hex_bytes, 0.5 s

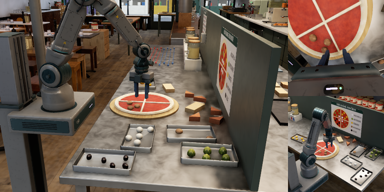R -10 467 1318, 0 100 0, 89 0 -45, 43. Base. Camera 564, 0 34 94, 100 0 0

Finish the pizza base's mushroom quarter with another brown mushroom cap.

56ED1E86A80B7FD90D9BE800800800
